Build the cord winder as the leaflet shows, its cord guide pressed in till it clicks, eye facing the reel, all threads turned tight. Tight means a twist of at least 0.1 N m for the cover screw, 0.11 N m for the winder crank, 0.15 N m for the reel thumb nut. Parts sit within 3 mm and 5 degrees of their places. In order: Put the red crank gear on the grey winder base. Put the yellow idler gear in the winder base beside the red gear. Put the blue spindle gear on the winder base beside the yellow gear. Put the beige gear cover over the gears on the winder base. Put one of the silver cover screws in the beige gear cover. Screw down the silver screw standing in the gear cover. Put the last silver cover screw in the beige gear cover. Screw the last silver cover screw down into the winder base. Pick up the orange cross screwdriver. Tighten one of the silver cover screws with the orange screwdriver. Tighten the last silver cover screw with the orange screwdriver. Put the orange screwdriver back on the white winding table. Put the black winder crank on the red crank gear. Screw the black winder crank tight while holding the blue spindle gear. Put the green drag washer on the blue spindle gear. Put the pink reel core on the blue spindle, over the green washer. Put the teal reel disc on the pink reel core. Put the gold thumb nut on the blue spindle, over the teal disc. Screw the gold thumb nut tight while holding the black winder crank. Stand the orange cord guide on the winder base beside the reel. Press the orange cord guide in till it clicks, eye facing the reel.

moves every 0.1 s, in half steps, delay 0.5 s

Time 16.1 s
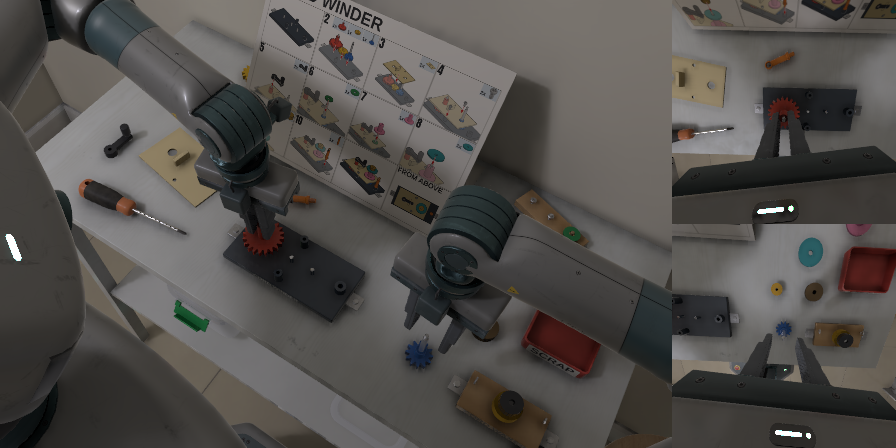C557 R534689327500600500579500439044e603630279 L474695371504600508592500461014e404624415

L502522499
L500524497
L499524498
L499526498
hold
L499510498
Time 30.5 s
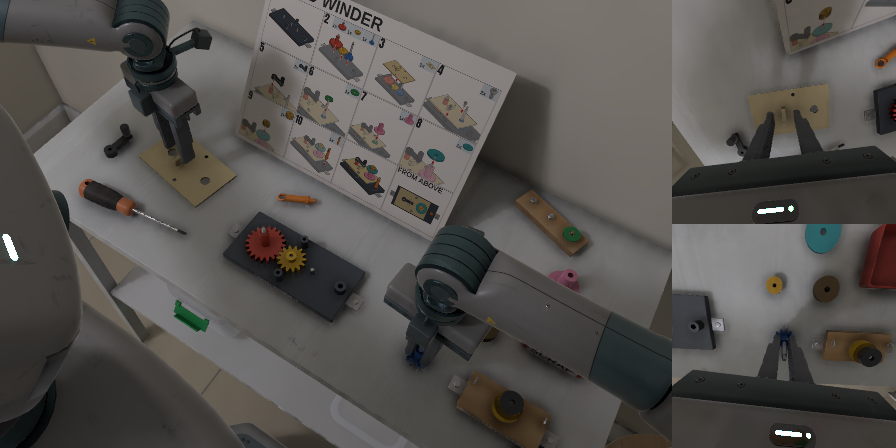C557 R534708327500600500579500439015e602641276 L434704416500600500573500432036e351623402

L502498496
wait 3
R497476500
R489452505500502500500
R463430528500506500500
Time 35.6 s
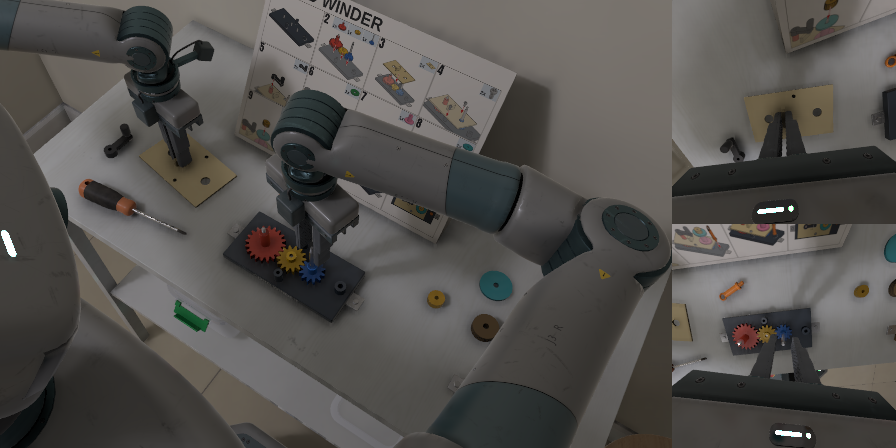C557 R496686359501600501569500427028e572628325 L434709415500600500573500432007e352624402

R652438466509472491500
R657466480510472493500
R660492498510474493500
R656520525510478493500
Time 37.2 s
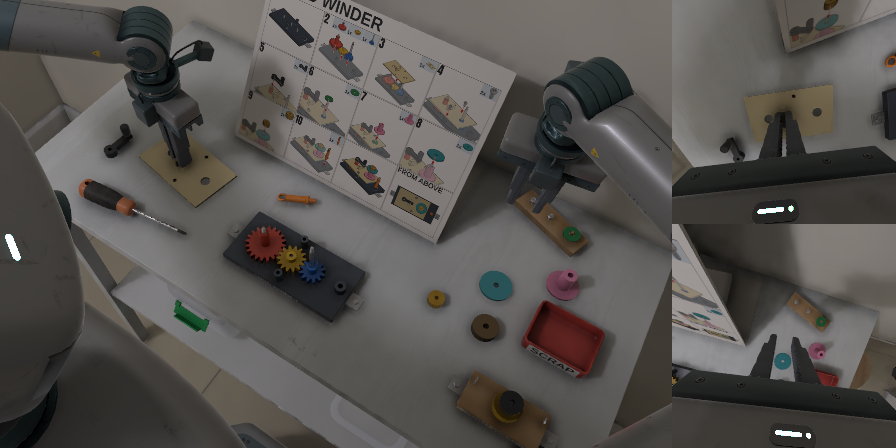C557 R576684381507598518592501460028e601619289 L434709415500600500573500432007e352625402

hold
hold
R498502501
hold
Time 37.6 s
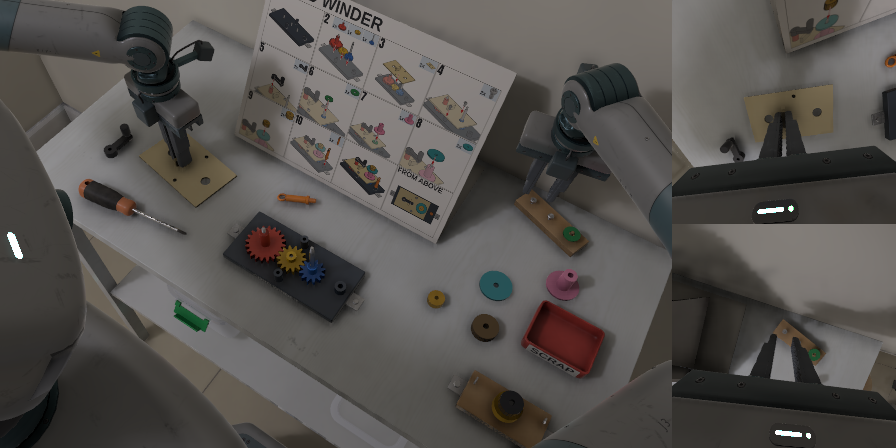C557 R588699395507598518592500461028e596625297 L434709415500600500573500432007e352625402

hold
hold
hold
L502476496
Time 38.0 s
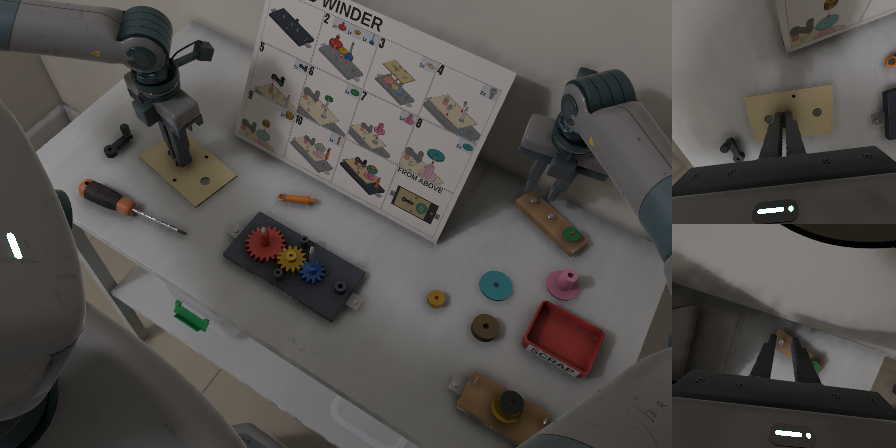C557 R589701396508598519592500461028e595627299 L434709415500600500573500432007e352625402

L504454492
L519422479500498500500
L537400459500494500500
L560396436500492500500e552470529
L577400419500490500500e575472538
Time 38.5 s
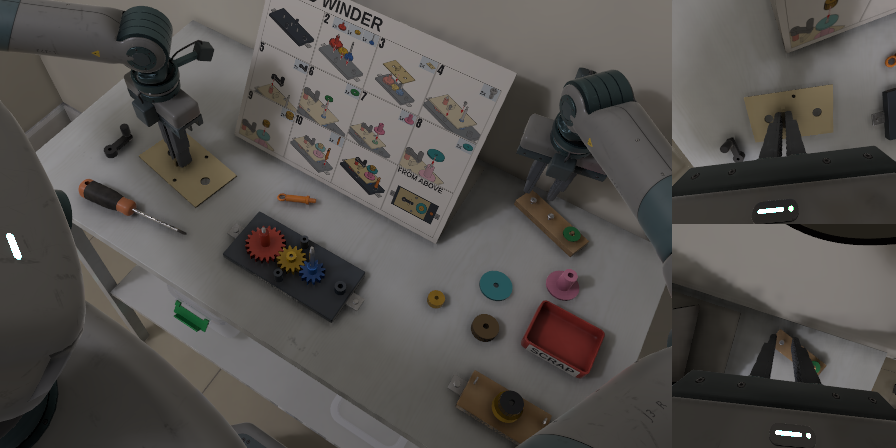C557 R589701396508598519592500461028e595627299 L434708415500600500573500432007e352624402

L588414406498490501500e594476544
L596428396498490501500e615482546
L600442391498490501500e627488545
L603450389500488500500e645492540
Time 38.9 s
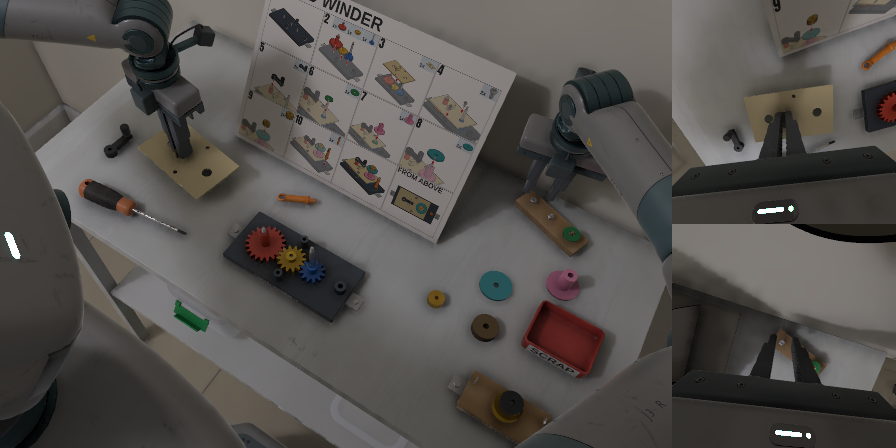C557 R588701396508598519592500461028e595627299 L439696410501600500575500434007e354621404

L605462385500488500500e652496535
L607472384500488500500e663496527
L603488386499488498500e662502516
L597500395499490498500
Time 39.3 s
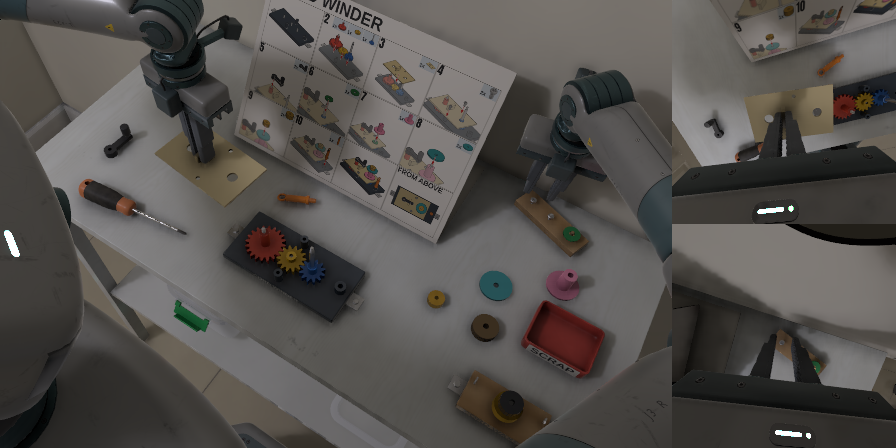C557 R589701396508598519592500461028e595627299 L454684396500600500578500438007e370617411

L575518418499492498500
L547530445
L524526471
hold
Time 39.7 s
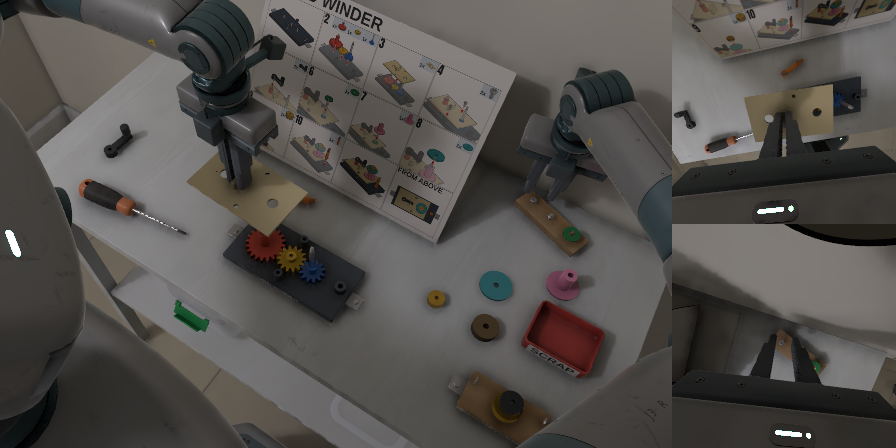C557 R589701396508598519592500461028e595627299 L472679376500600501583501444007e395616416

hold
hold
hold
hold
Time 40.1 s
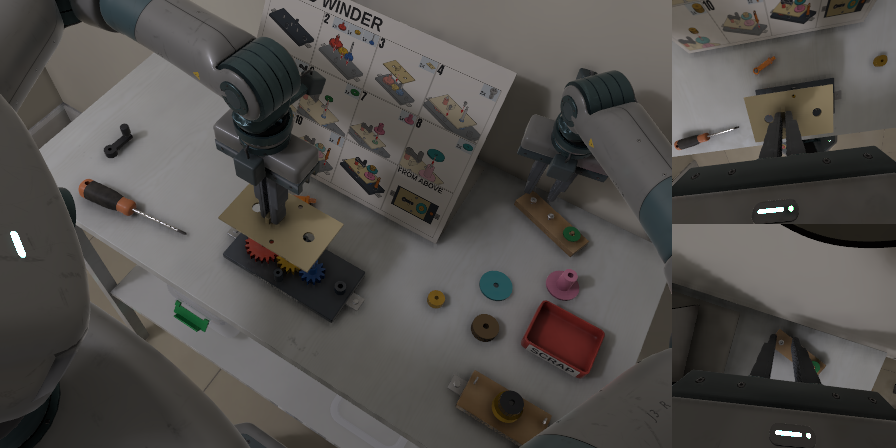C557 R589701396508598519592500461028e595626299 L480683368500600500584500446007e411619415

hold
hold
hold
L496498498
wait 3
L497510500
L497522500
L497534500
L499540498
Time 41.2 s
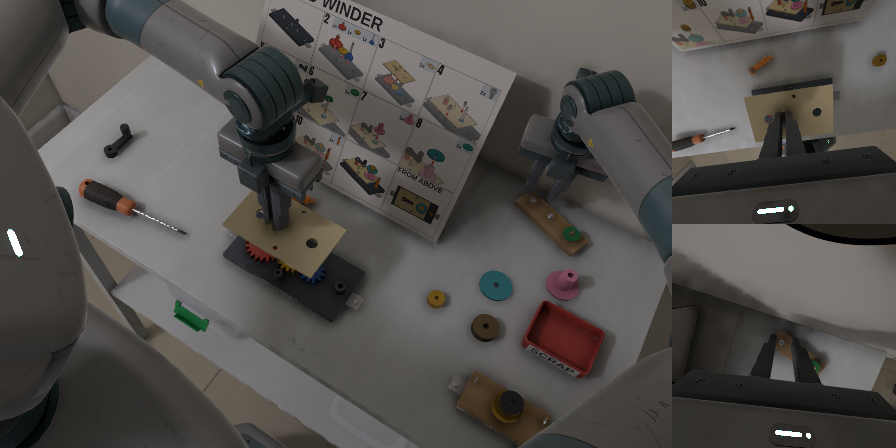C557 R589701396508598519592500461028e595626299 L481683367500600500584500446007e411620415

L499550498
L499558498
L499560498
L499556498
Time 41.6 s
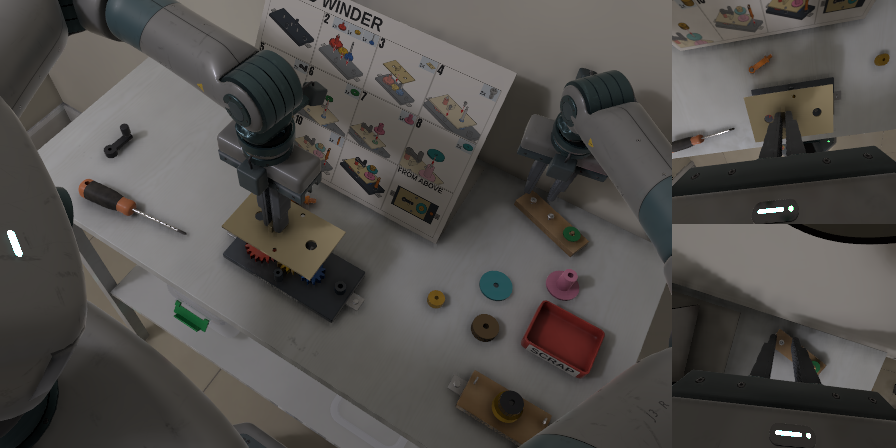C557 R589701396508598519592500461028e595626299 L480687368500600500584500446007e411622415

L499544498
L498534497
L499520498
hold
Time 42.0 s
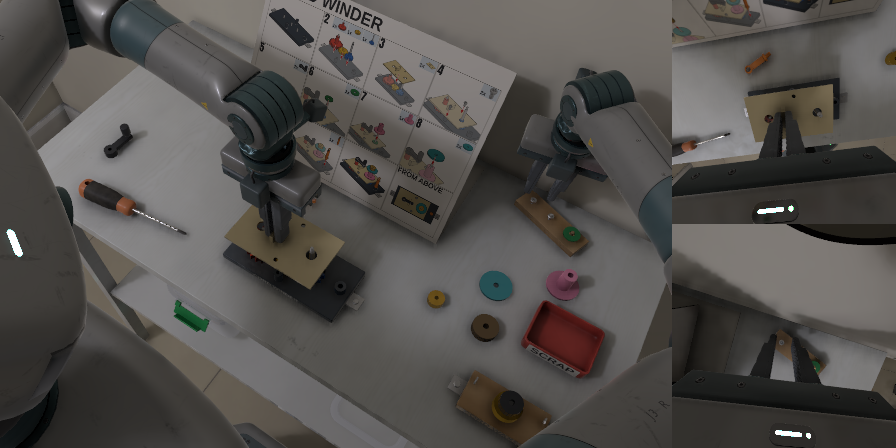C557 R589701396508598519592500461028e595626299 L480696368500600500584500446007e410628414

hold
hold
R496510498 L499502498500500500510
R492522496 L499502498500500500508
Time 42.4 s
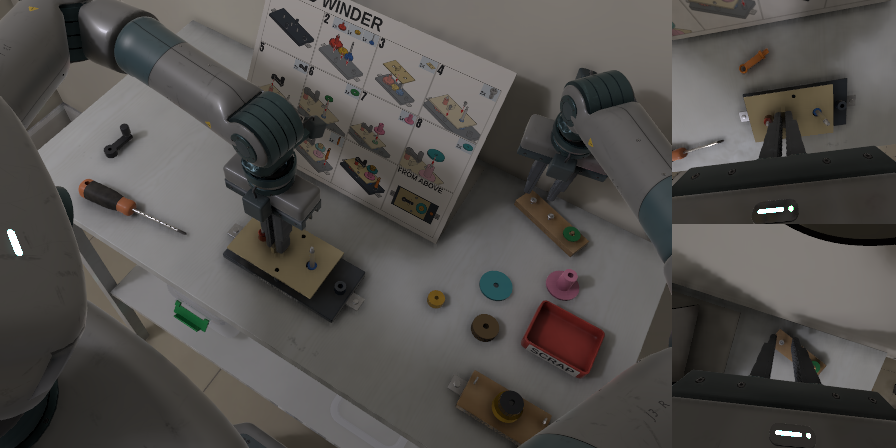C557 R589701396508598519592500461028e595626299 L480701367500600500584500446007e409632413

R492528496
R495526496 L499494498501498502513
L497476500503492500500
R499508498 L489460505504480499535
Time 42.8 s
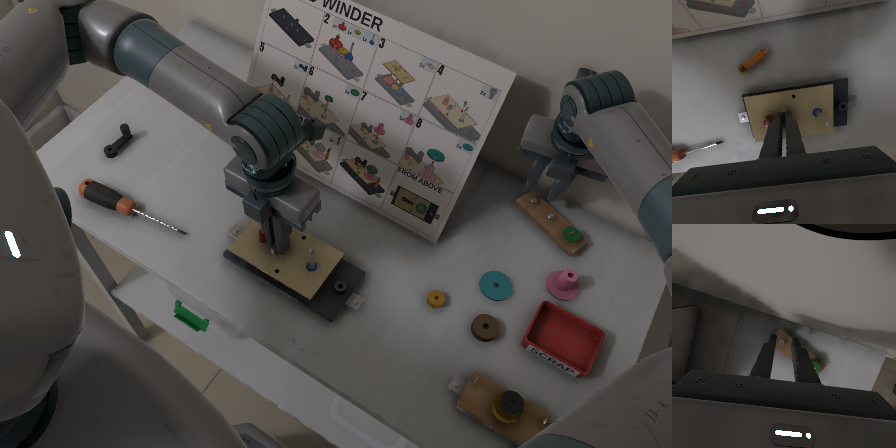C557 R589701396508598519592500461028e595627299 L480702367500600500584500446017e409632413

R497502500 L478452511508446497500
R496498498500500500472 L443448527516408501500e476470507
L414446538522378507500e477472506
L393452539525362514500e489476505
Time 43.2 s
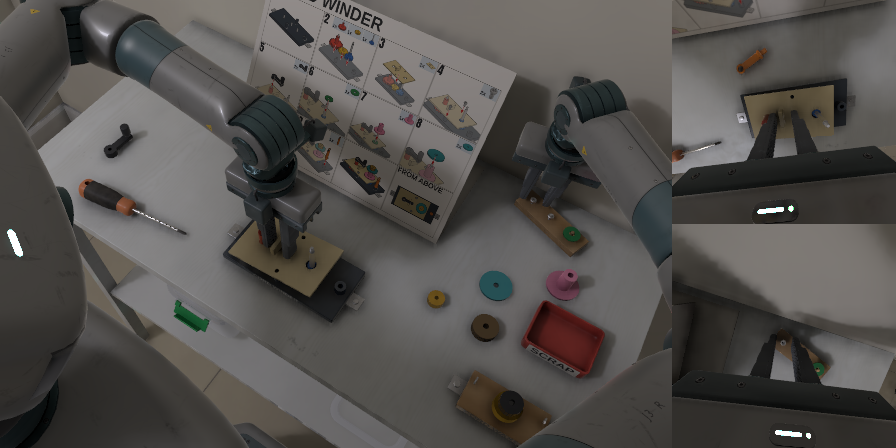C557 R588706395508598519592500461028e594629299 L482701366501600499585499447039e410632413

L489496495501506502500 B500500500
L489498498
hold
L484502501501498512497
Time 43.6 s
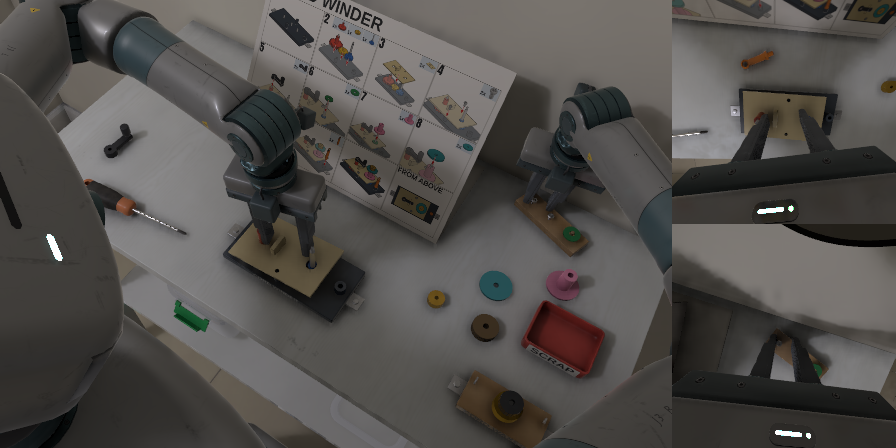C557 R589707395507598519592501461028e595629298 L484698368511599502597490477055e405632414

hold
hold
L486502500
L488502501
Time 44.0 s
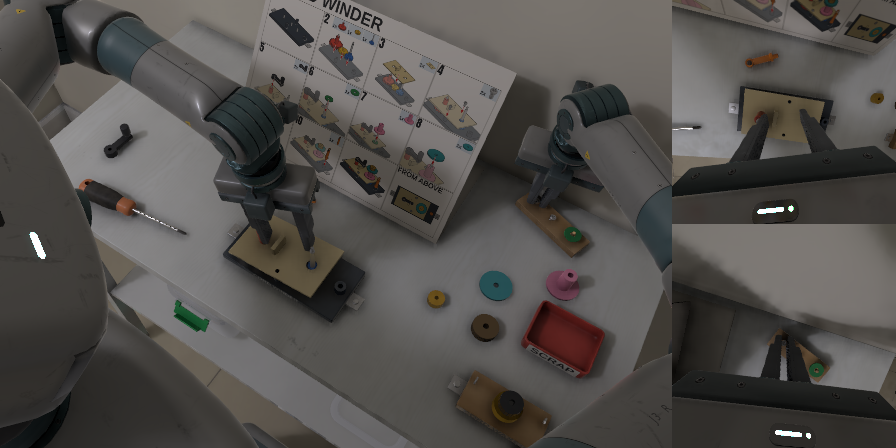C557 R588706395508598519592500461009e595629298 L484697367515599501596486475058e403633413

L490502500
L491500501
L493500500
L494500499
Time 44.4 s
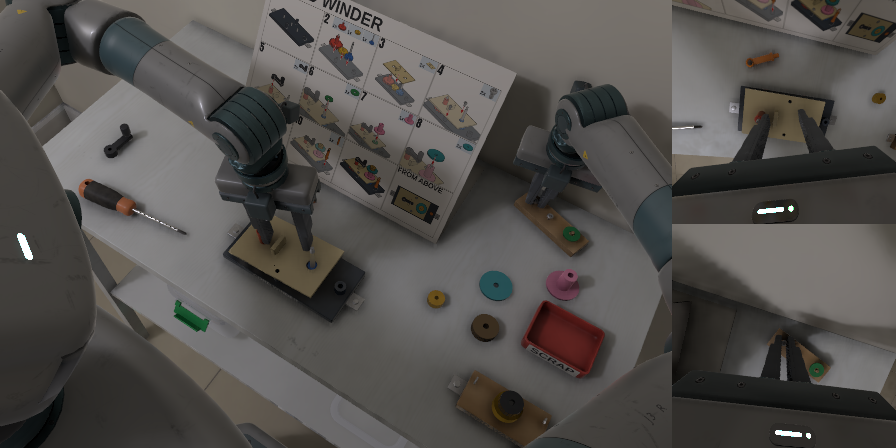C557 R589706395508598519592500461009e595629298 L484697367513599501596488475053e405633414

L497500500
L499500498
R496496501 L497498500501500502491
R492496503 L497498500501500502500
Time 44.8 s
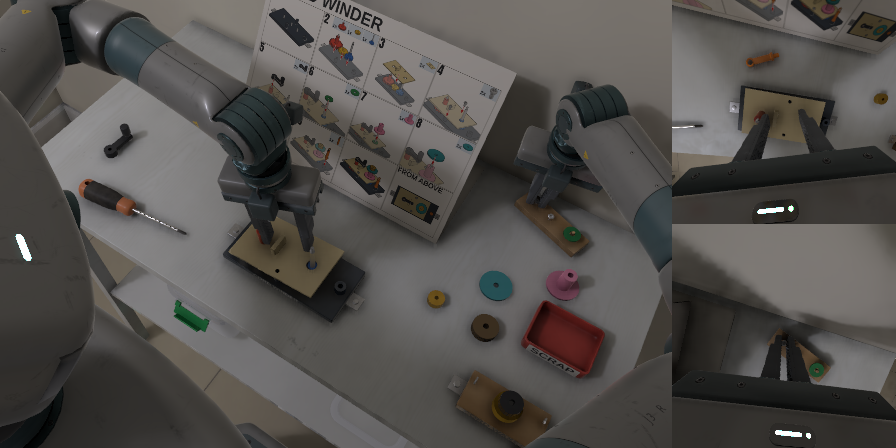C557 R589706395508598519592500461009e595629298 L484697367511599501596490476054e407633414

R491496504
L499498498
L499486498
L500464497
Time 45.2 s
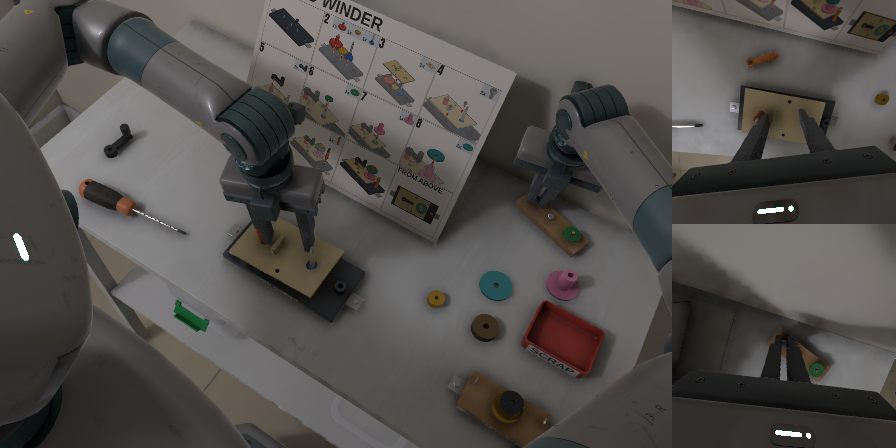C557 R589706395508598519592500461009e595629298 L485698367510599502597491476050e408633414

L494446502503482500500
L481440508510452500500
L463448516516416501500
L443460523520388503500e514478502
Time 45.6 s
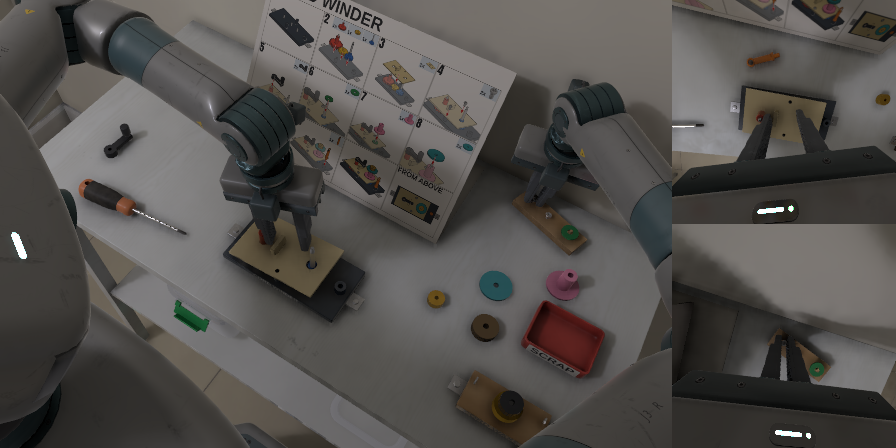C557 R588706396508598519592500461009e594629299 L484697367509600502597491476045e408633414

L429472528522372507511e515472504
L416480530522364511500e516430509
L409484530520360515506e508390511
L402488527517358517500e499378508
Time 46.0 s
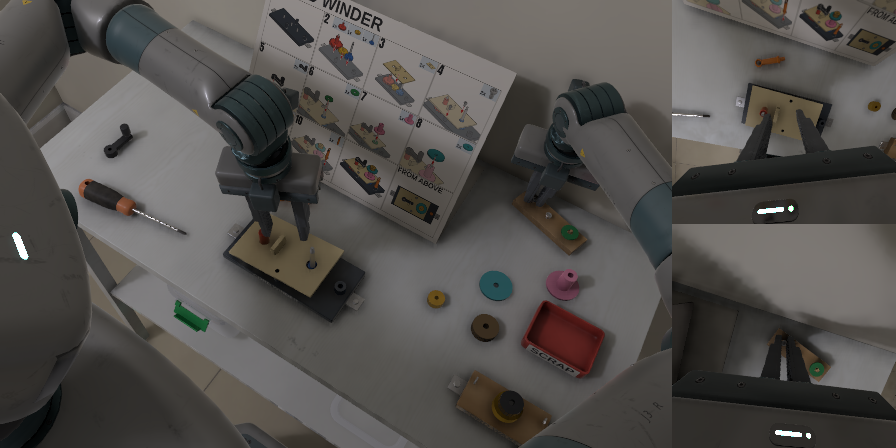C557 R588706396508598519592500461009e594629299 L482689368508599507600492495045e410628414

Re496504505 L398490525514358520500e479396505
Re496504505 L395492525511358522500e453438503
L396494522506358523500e425472501
L398498518502358523500e401498498
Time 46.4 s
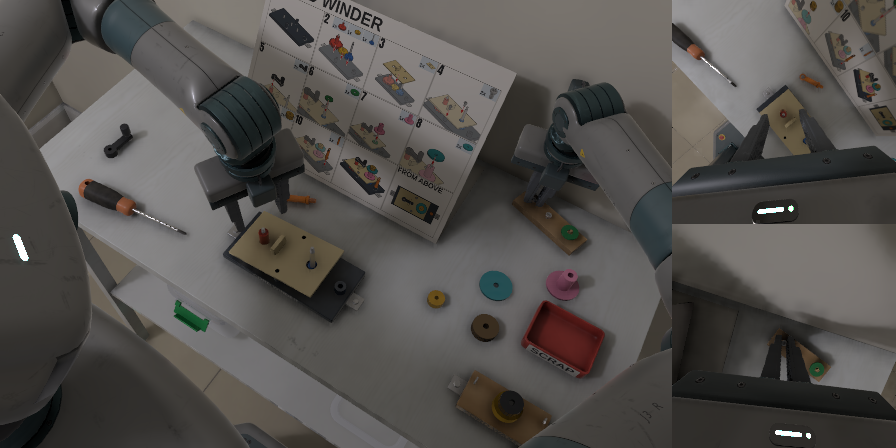C557 R588706396508598519592500461009e594629299 L469686373490598520573494568062e412619416

L400500514497358524500e374508495
L402502513492360523500e353514486
L405502511488360518500e338516474
L410506512484360516500e320518460
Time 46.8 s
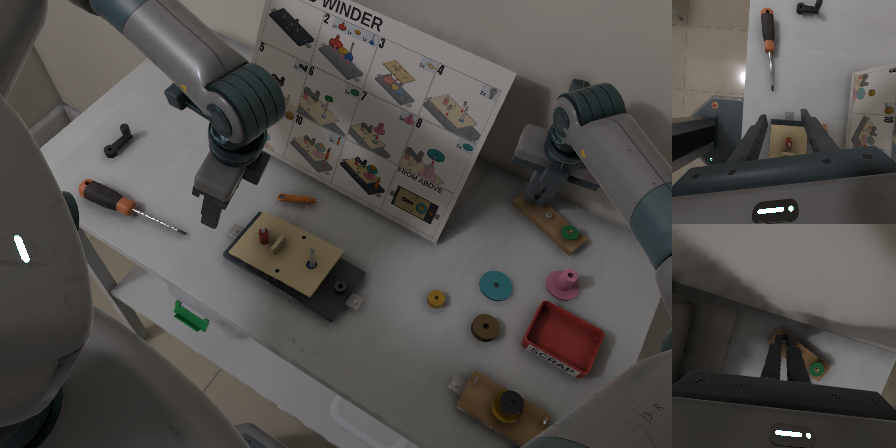C557 R588706396508598519592500461009e594629299 L453685377467594508506494600062e406606416

L416508513482360513500e311528442
L420510515480360509500
L425510518479360505500
L427514522480360499500
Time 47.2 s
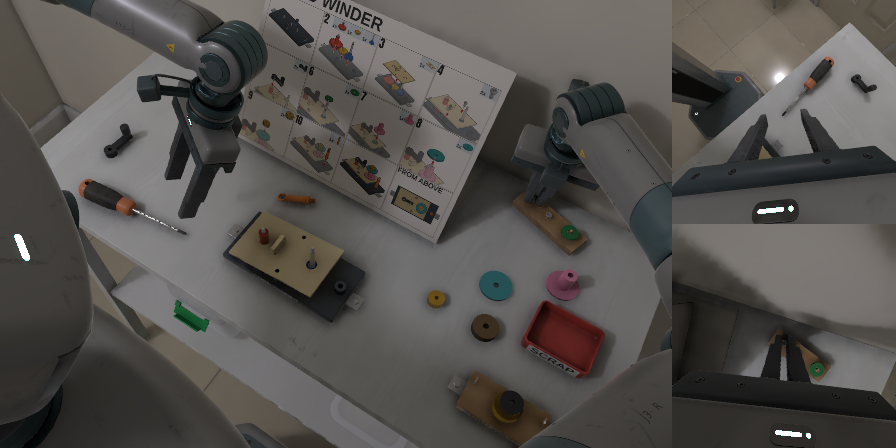C557 R588706396508598519592500461009e594630299 L439685380462590479443495582062e384608414

L431516527479360495500
L434520532481360491500
L439524535484362487500
L442530539487366485500
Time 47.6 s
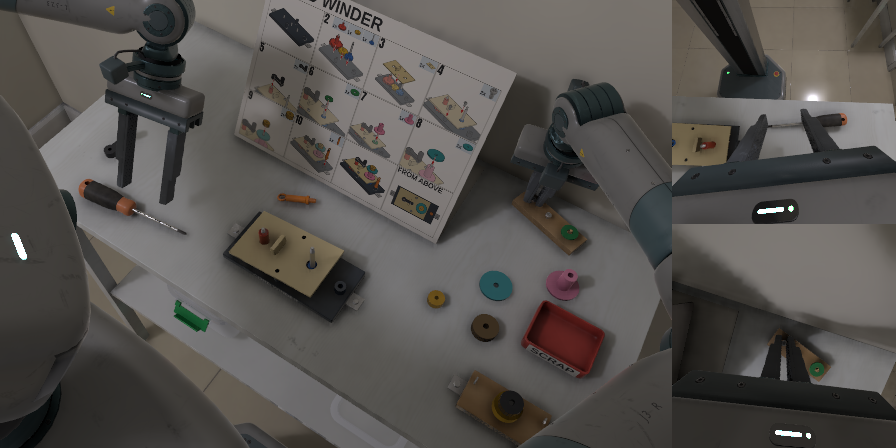C557 R588706396508598519592500461009e594630299 L425687382491584446401496510062e353612404

L448536537491384484500
L456542531495414489500
L469538522497446492500
L484528511
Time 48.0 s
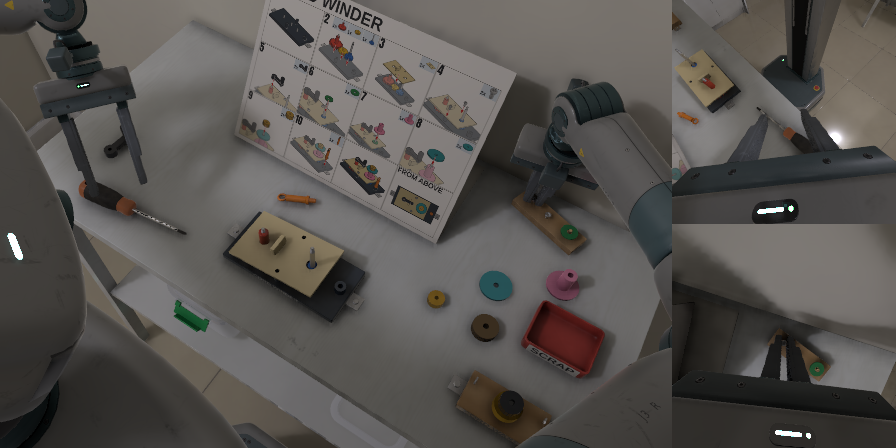C557 R587706396508598519592500461009e594630299 L416690386532578446415498447062e324613381

hold
hold
hold
hold
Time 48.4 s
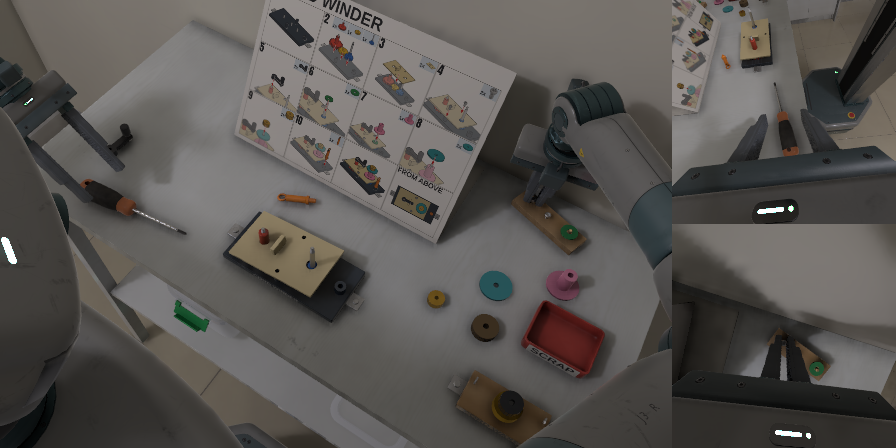C557 R588706396508598519592500461009e594630299 L409697391561572468454500411062e311610362

hold
hold
hold
L505496497
